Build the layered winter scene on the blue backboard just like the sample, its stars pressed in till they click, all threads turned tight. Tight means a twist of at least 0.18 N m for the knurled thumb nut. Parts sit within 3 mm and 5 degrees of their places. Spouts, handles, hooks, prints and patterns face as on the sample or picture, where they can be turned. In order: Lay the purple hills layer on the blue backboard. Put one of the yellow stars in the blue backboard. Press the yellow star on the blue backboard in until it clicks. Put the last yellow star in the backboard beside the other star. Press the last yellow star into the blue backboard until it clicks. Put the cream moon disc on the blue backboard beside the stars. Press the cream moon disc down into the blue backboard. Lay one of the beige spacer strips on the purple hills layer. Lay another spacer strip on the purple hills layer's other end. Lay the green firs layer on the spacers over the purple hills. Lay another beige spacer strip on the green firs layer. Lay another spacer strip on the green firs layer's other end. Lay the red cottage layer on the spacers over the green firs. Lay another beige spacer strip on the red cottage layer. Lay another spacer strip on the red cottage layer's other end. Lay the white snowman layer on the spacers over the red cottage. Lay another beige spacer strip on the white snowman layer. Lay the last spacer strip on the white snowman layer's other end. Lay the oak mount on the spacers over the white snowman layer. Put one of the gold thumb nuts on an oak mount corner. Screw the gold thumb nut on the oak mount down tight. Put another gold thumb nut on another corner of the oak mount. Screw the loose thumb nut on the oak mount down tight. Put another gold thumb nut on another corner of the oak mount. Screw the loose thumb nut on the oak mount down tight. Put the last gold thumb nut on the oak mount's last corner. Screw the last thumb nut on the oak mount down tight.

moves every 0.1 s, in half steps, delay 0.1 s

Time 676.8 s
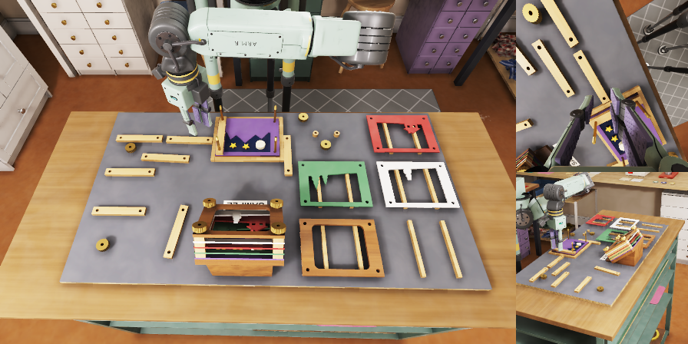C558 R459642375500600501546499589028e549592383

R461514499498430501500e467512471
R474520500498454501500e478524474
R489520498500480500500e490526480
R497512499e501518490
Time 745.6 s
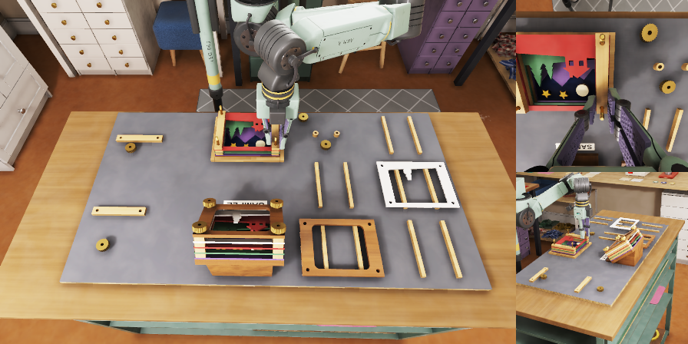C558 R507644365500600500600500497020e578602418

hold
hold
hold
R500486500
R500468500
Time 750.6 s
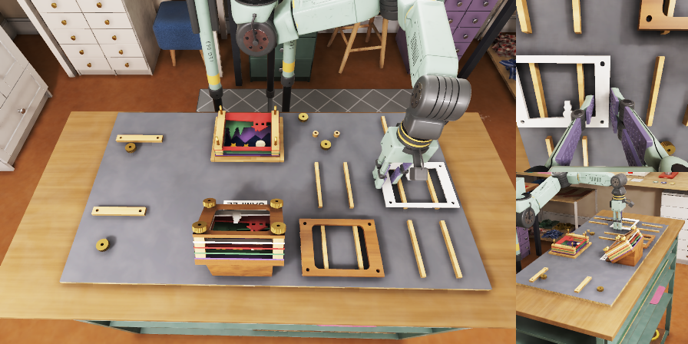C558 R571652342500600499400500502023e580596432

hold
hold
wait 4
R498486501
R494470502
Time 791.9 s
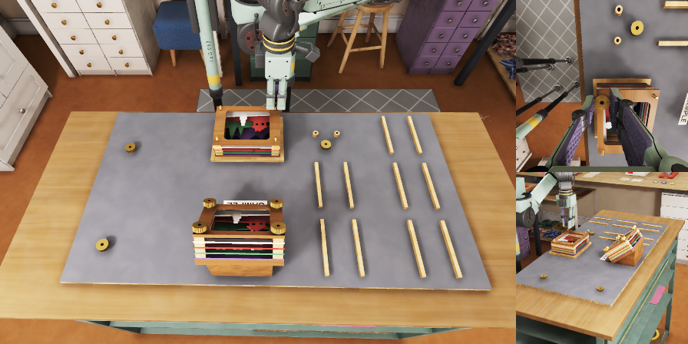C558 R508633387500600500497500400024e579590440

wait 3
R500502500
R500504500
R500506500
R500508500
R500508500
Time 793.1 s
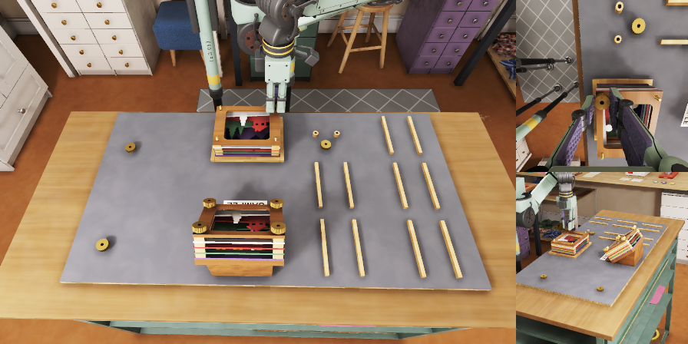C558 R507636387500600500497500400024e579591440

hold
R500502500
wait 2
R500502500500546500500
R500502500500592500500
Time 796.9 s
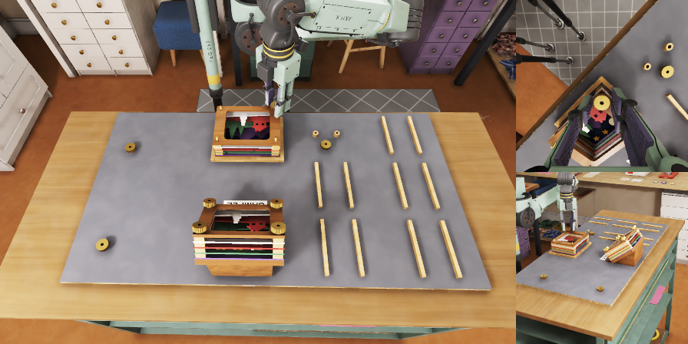C558 R508637387500600501568501427032e582610425

R500498500500386500500
R502498499498386501500e482424564
R502500499500384500500
R500500500500382500500e485460533
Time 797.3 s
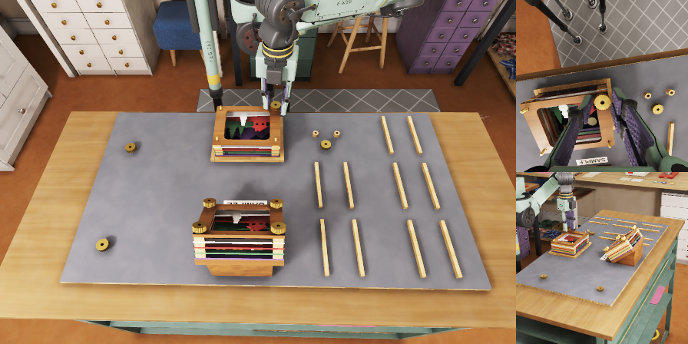C558 R507637386500600500600500492032e580594437

R498500501498386501500e498496508
R500500500498386501500e499502503
R500500500500384500500e499498503
R500500500501386502500e500502500
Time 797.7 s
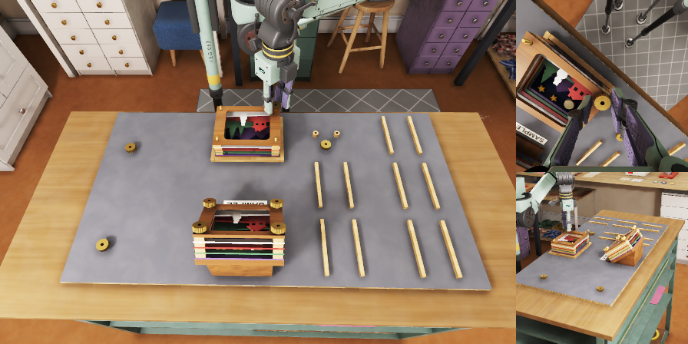C558 R507637387500600500571500570032e578589441

R502500499500384500500e503506498
R502500499500382500500e502504499
R500500500500382500500e500500500
R500500500500384500500e499498503
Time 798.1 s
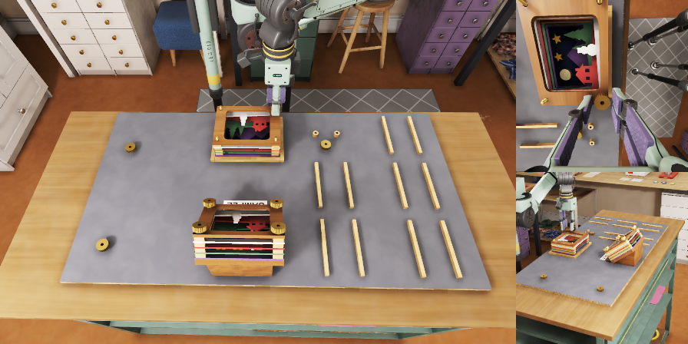C558 R508637386500600500495500600032e578589441

R500500500500386500500e498496504
R500500500500384500500e502504499
R500498500500384500500e502504499
R500500500500382500500e499498503
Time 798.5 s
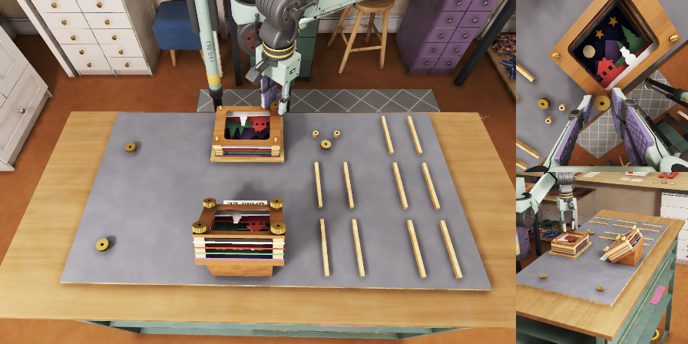C558 R508637386500600500422500563032e578589442

R500500500500384500500e502502499
R500500500500384500500e502502499
R500500500500386500500e498498501
R498500501500384500500e498494504
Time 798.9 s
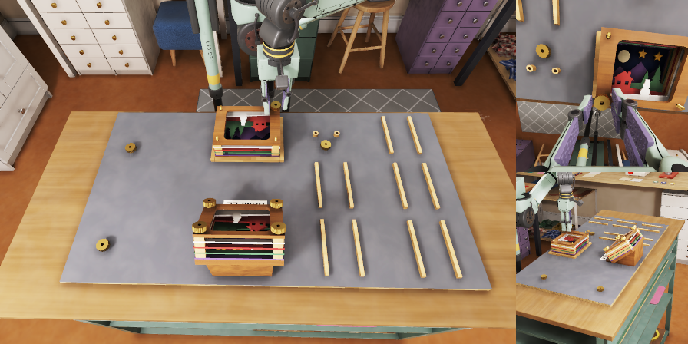C558 R508637386500600500401500483032e578589442

R498498501500386500500e500498500
R500500500500384500500e502502499
R500500500500384500500e500500500
R500500500500394500482e495490508
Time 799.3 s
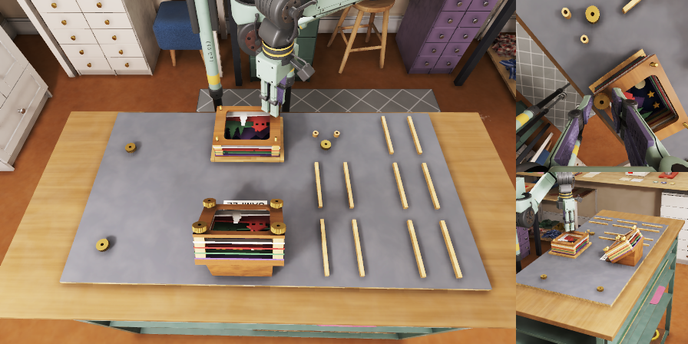C558 R507637387500600499448500414032e578589442

R500498500500430500500
Re499496503
R500500500500496500500
hold
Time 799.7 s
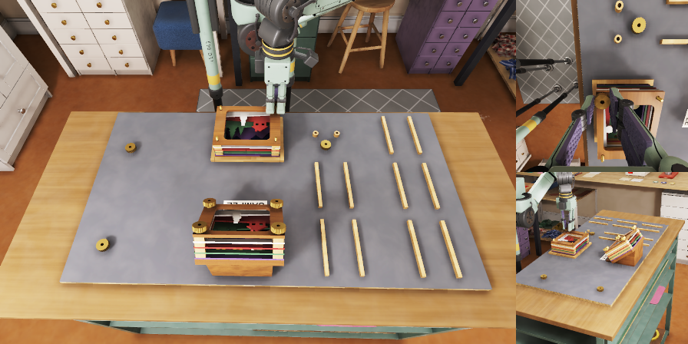C558 R507637387500600499496499400024e577587443

hold
hold
hold
R500500500500546500500
R500500500500594500500
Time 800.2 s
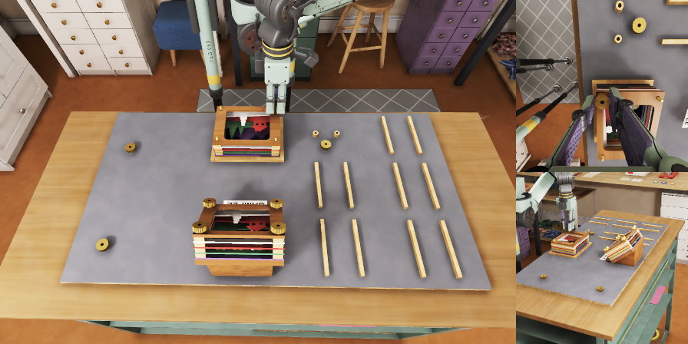C558 R507637387500600500497500400023e577587443

R500500500500614500500e522566448
R500500500500614500500e513542468
R499500498500616500500e505518485
R499500498500614500500e501506494
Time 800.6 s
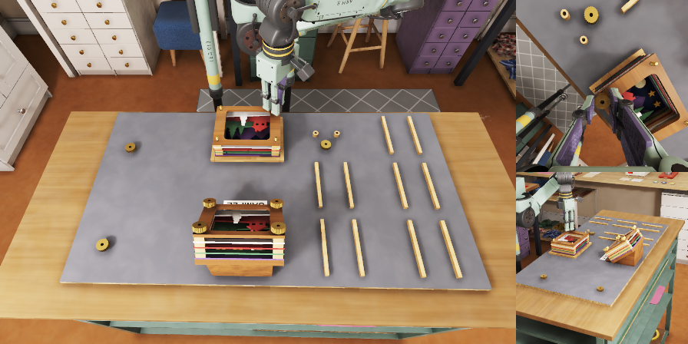C558 R508637387500600499430500429023e581598434

R499500498500616500500e501502497
R499500498500616500500e498496501
R499500498500616500500e498494504
R497500499500616500500e498492504
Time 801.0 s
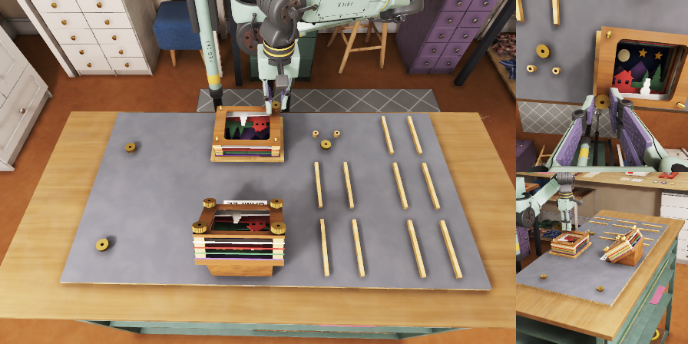C558 R508637387500600500400500505023e581599434

R497500499500616500500e498494501
R499500498500614500500e499498498
R500500500500614500500e501502497
R500500500500616500500e501506494
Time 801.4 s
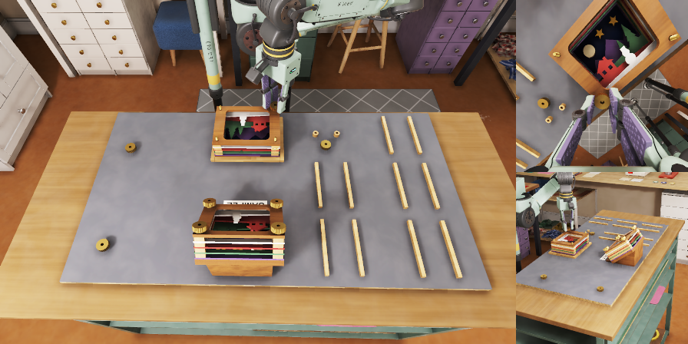C558 R508637387500600500437500578023e581598434

R498500501500616500500e501504494
R498500501500616500500e499496503
R498500501500614500500e499494503
R500500500500616500500e500500500
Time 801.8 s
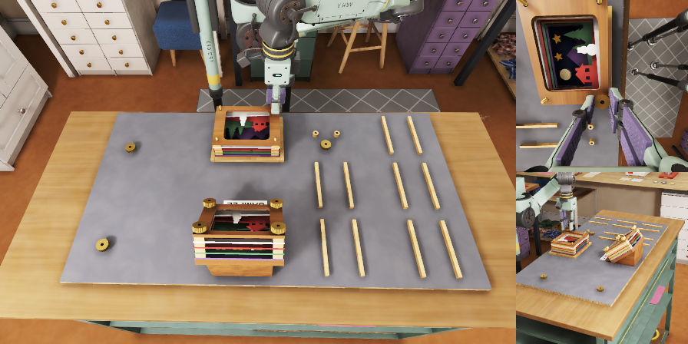C558 R507637386500600500516500599023e581599433

R500500500500616500500e502502499
R500500500500616500500e503502501
R500500500500614500500e501498502
R500500500500614500500e503502501
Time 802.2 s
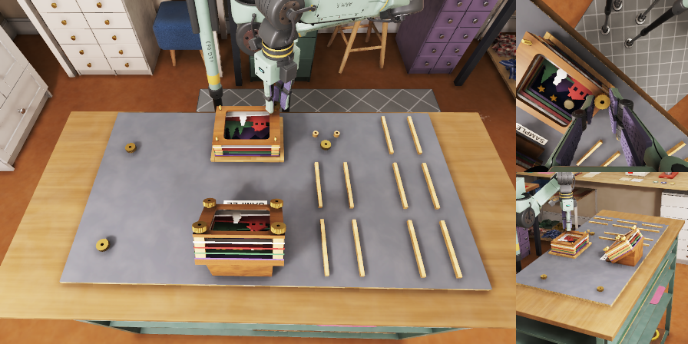C558 R507637387500600500585500553023e581599433

R501500502500616500500e503504501
R503500501500614500500e504516491
R502500499500614500500e506522487
R500500500500606500510e505528478
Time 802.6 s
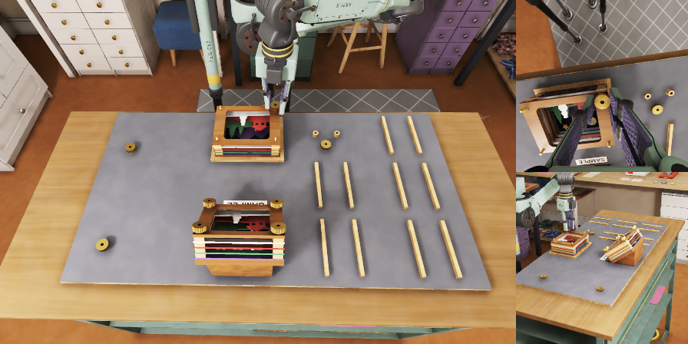C558 R507637387500600500596500472023e581600432

R500500500500566500509
R500502500500526500500
hold
R500500500
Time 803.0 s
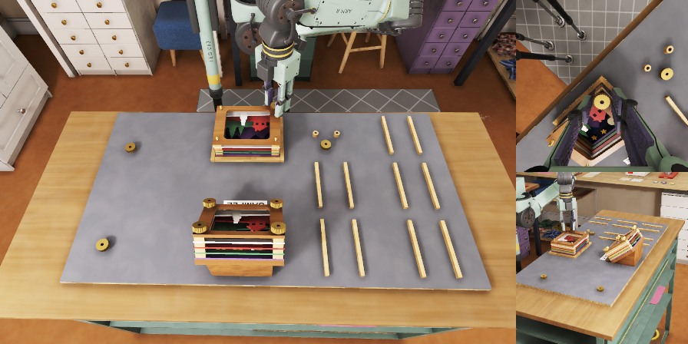C558 R507637387500600500570500429032e582605429

hold
hold
R500500500500452500500e495466529
R500500500500406500500
R500498500500386500500e480420565
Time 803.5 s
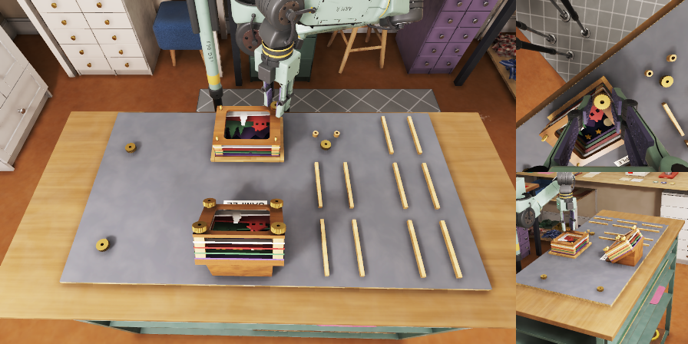C558 R507637387500600500585500447032e582602431

R500498500501388502500
R500500500500384500500e489466528
R500500500498384501500e500500504
R500502500500384500500e501500502
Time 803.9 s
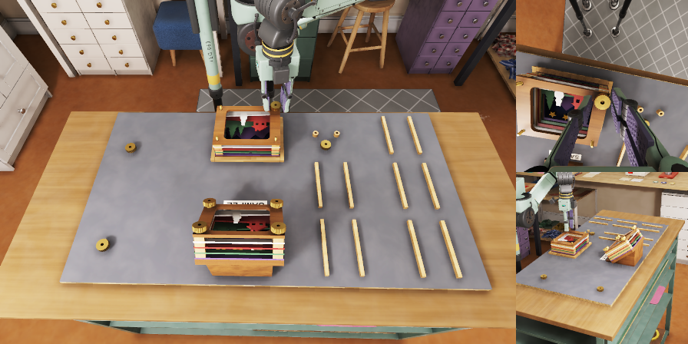C558 R507637387500600500596500527032e578589441

R500500500500384500500e499494506
R500500500500384500500e498496504
R502500499500386500500e501502502
R502500499500384500500e503506498
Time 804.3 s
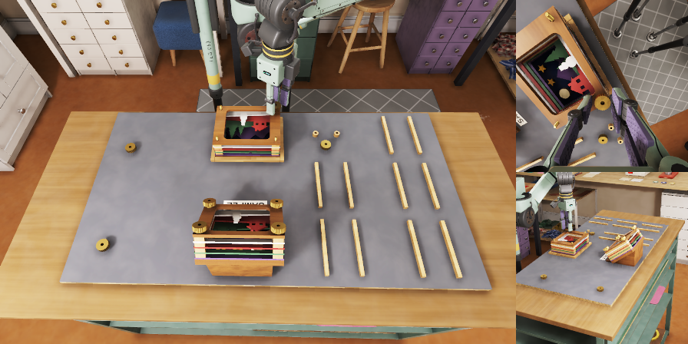C558 R507637387500600500543500590032e578588442

R500500500500386500500e502504499
R500500500500382500500e500500500
R500500500500382500500e499498503
R500500500500384500500e502504499
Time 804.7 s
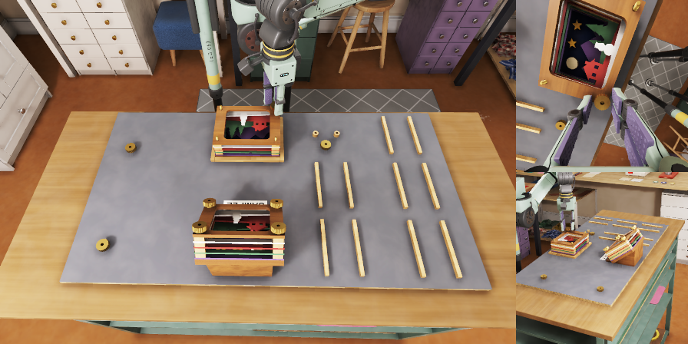C558 R508637387500600500461500592032e578589442

R500500500500386500500e502504499
R500500500500386500500e500500500
R500500500500386500500e498494504
R500500500500384500500e500502500
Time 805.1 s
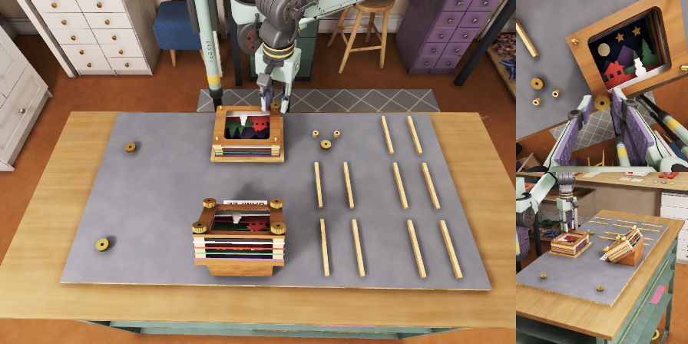C558 R507637387500600500405500532032e578589442

R500500500500386500500e500502500
R500500500500384500500e498498501
R500500500500384500500e501500497
R500500500500384500500e501502497
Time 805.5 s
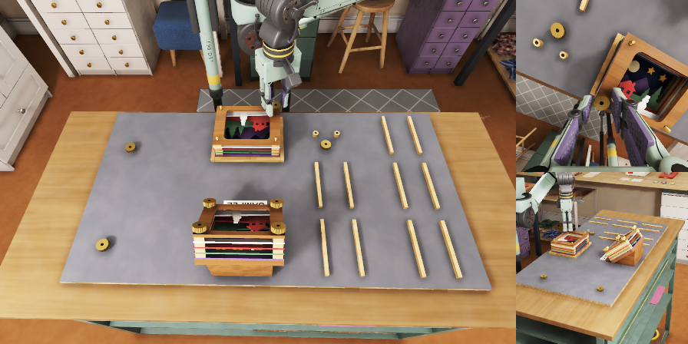C558 R508637387500600500413500450032e578589442

R500500500500386500500e500498500
R498500501500384500500e498494504
R498500501500394500482e494486509
R500500500500430500500e495490508
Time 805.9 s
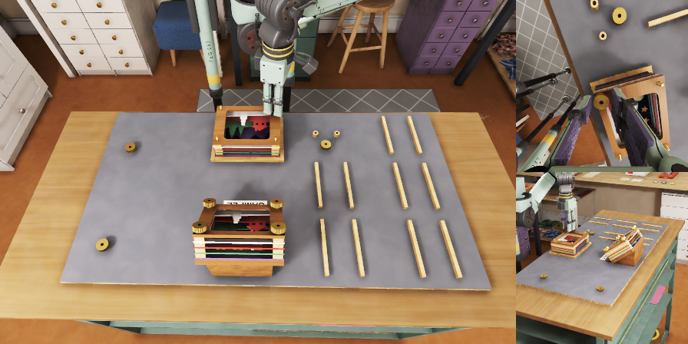C558 R507637387500600500479500402032e578588442

hold
hold
R500500500500500500500
hold
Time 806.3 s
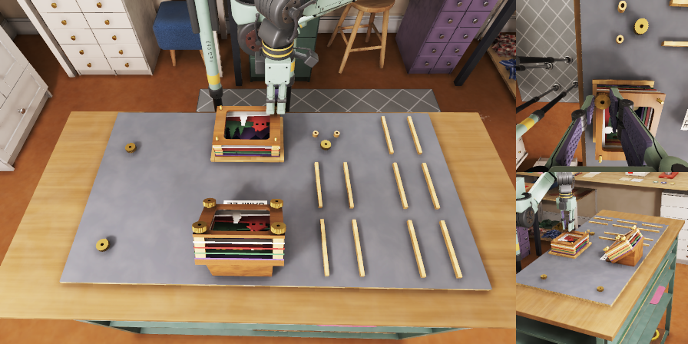C558 R507637387500600500499500400024e577587443

hold
hold
R500500500500548500500
R500500500500594500500
R501500497500612500500e522566448
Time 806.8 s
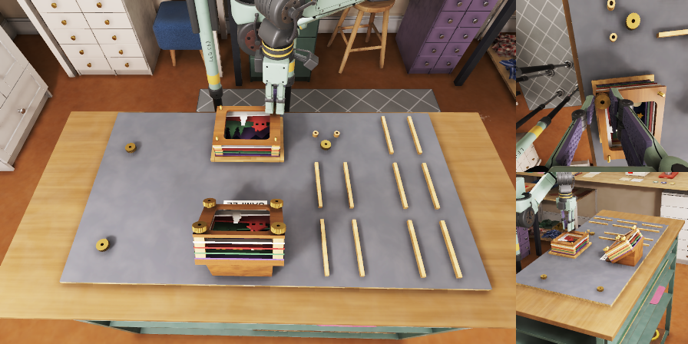C558 R507637387500600500476500403024e578589441

R499500498500614500500e513540468
R499500498500614500500e505518485
R499500498500614500500e502506496
R499500498500616500500e501504497
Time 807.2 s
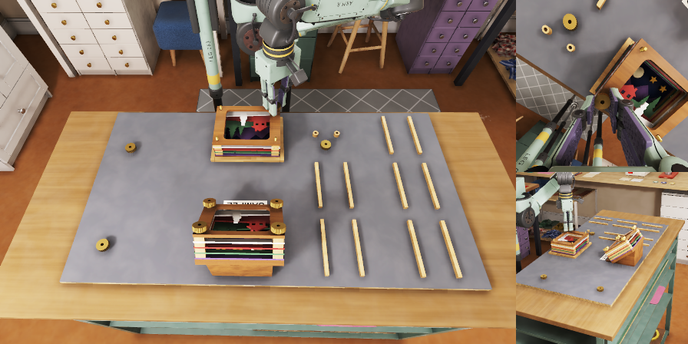C558 R508637387500600500412500452024e581599434

R499500498500616500500e500500500
R499500498500616500500e500498500
R497500499500616500500e498490504
R497500499500614500500e498492504
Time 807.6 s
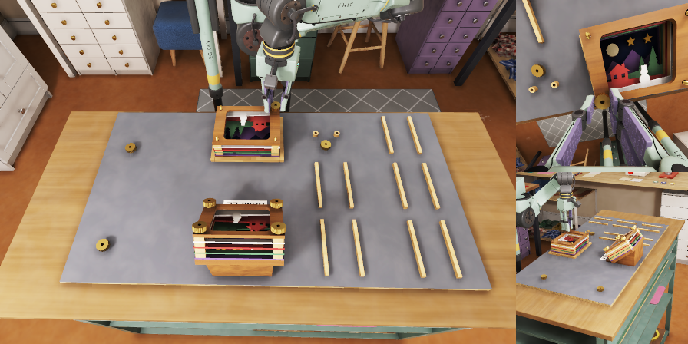C558 R508637387500600500406500534024e581599434

R497500499500616500500e500498500
R499500498500616500500e501502497
R499500498500616500500e502504496
R498500501500616500500e501506494
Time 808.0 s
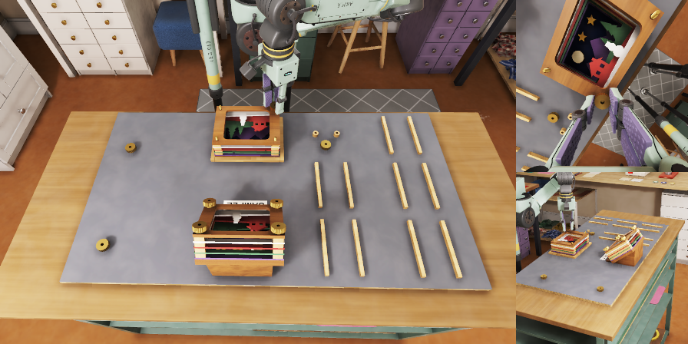C558 R508637387500600500463500593024e581599434

R498500501500616500500e499496503
R498500501500614500500e498494504
R498500501500616500500e500498500
R500500500500616500500e501502497
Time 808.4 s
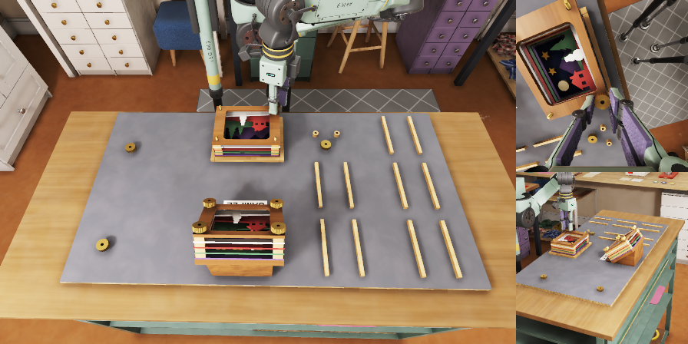C558 R507637387500600500545500590024e581599434

R500500500500616500500e500500500
R500500500500614500500e500500500
R500500500500616500500e500500500
R501500502500616500500e501504497
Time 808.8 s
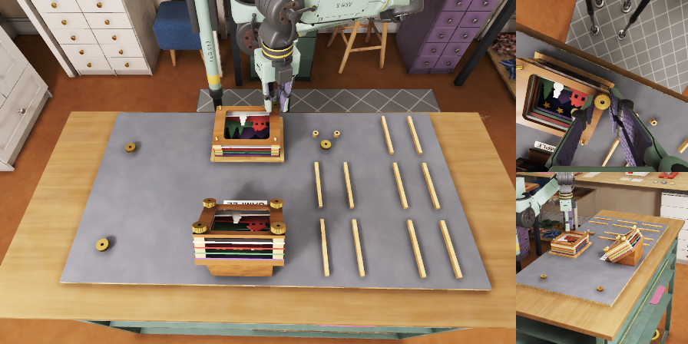C558 R507637387500600500597500526024e581599433

R503500501500616500500e502516489
R502500499500616500500e504522483
R500500500500608500510e504528476
R500500500500568500508
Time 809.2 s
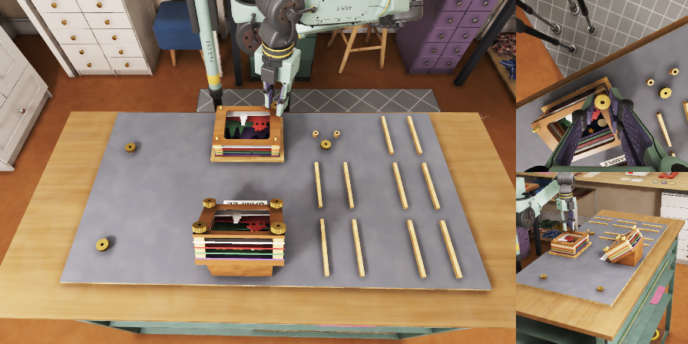C558 R507637387500600500584500445024e582602431

R500500500500526500500
hold
R500500500500500500500
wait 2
R500500500500452500500e495464529
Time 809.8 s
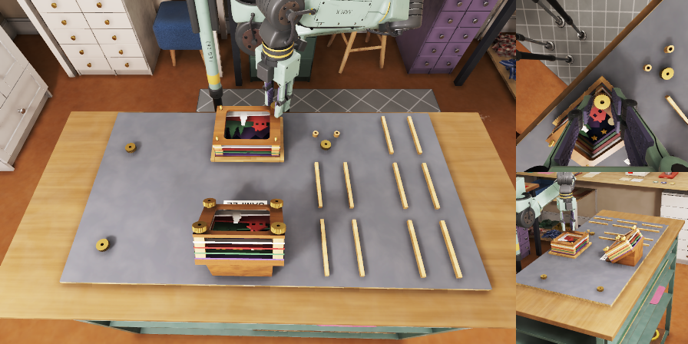C558 R507637387500600500570500429032e582605429

R500500500500406500500
R501498502500386500500e479420563
R500500500500384500500
R500500500500386500500e485460533
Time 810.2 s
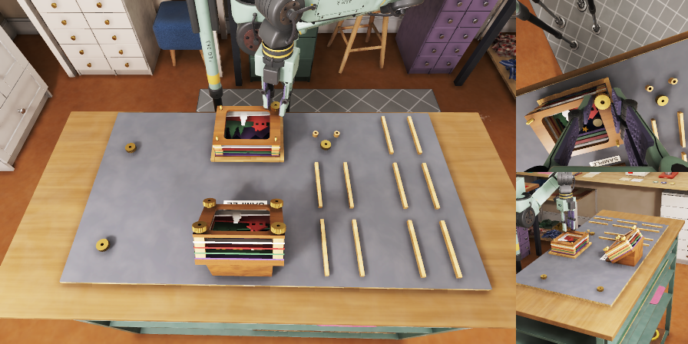C558 R507637387500600500597500476032e580594437

R500500500500384500500e499496506
R499500498498386501500e503508498
R499500498500386500500e503502501
R500498500500384500500e499498503
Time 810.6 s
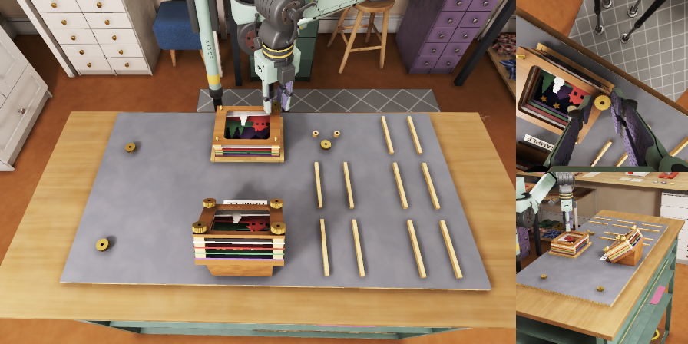C558 R507637387500600500583500556032e578589441

R500500500500384500500e501500502
R500500500500386500500e502504499
R500500500500386500500e503506498
R502500499500386500500e501502502
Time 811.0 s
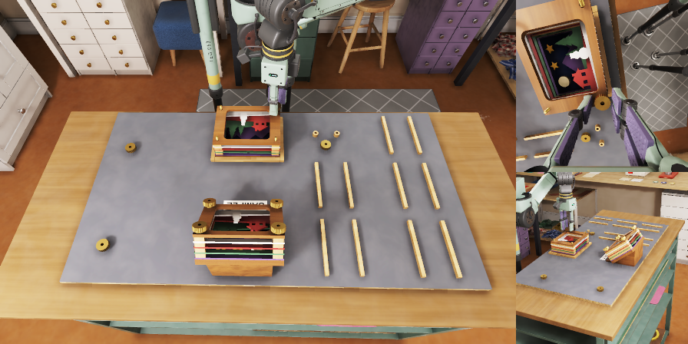C558 R507637387500600500512500599032e578589441

R502500499500384500500e500498504
R500500500500386500500e502502499
R500500500500386500500e503504498
R500500500500384500500e501500502
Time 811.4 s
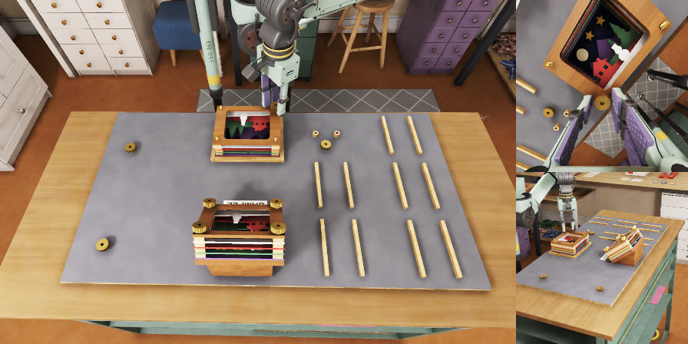C558 R507637386500600500435500576032e578589441

R501500502500384500500e497496507
R498500501500384500500e500500500
R500500500500382500500e502502499
R500500500500386500500e501498502
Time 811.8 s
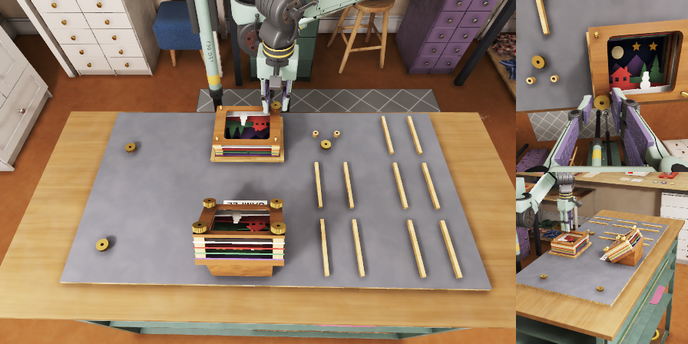C558 R507637387500600500400500500032e578589442

R500500500500384500500e498496504
R500500500500384500500e500500500
R500500500500384500500e501502497
R500500500500386500500e500500500
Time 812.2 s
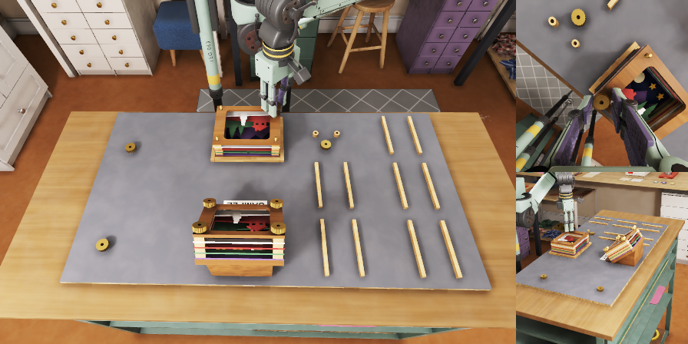C558 R507637387500600500433500425032e578589442

R500500500500394500483e495490508
R500500500500432500500e495490508
hold
R500500500500496500500
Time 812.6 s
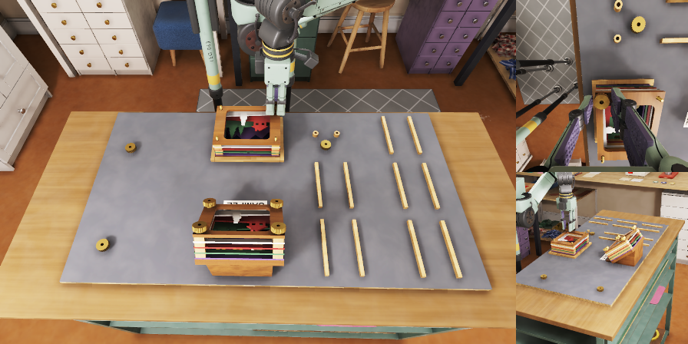C558 R507637387500600500498500400027e577587443

hold
hold
hold
hold
R500500500500548500500
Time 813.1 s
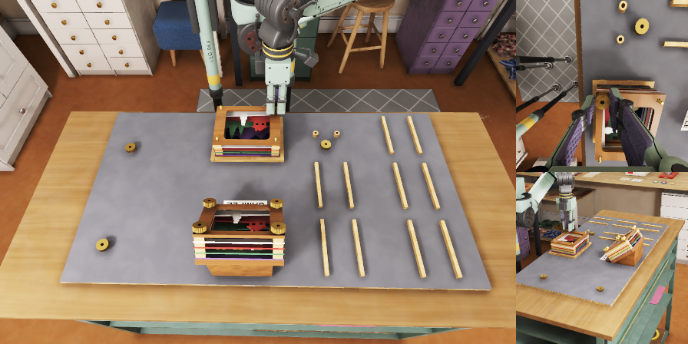C558 R507637387500600500500500400024e577587443

R500500500500594500500
R499500498500614500500e523566447
R499500498500616500500e512540466
R499500498500618500500e505518485
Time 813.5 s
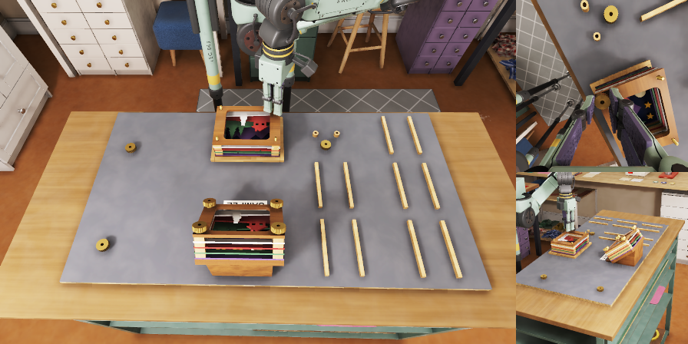C558 R508637387500600500449500414024e581596436

R499500498500616500500e502506496
R499500498500616500500e501504497
R499500498500616500500e500500500
R499500498500614500500e499494503
